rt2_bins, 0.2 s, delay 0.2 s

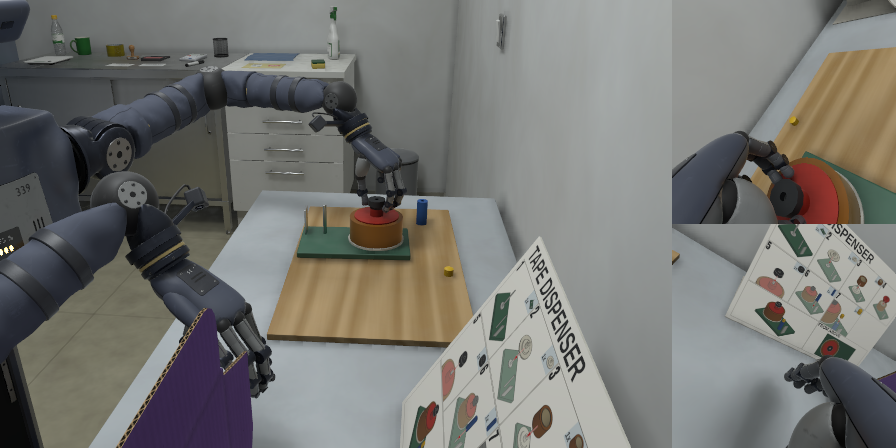R 539 -61 118, 0 0 -100, 100 0 0, 96, tips 15 -12 123, 21 106 124, 4 106 125, -13 107 122, -28 104 102. L 505 522 114, -1 0 -100, -99 17 1, 39, tips 16 -20 124, 24 -73 125, 6 -74 125, -10 -41 60, -22 -41 54. Base. Camera 918 -534 556, -40 83 -40, 90 43 -1

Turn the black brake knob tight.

0 128 128 128 128 128 128 0 128 128 128 128 128 128 128 128 128 128 128 128 128 128 128 128 127 128 128 127 189 152 128 128 128 128 128 128 128 128 128 128 128 128 128 128 129 128 128 128
